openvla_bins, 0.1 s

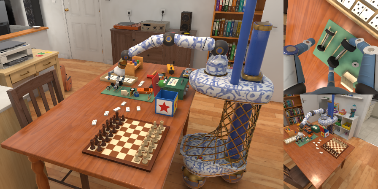R -210 -95 1711, -38 75 54, 85 51 -10, 100, tips 0 -54 146, 51 32 146, -51 32 146. Base. Camera 760, 0 -89 -46

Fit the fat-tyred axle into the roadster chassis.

129 114 122 128 132 129 151 128 128 128 128 128 128 128 128 128 128 128 128
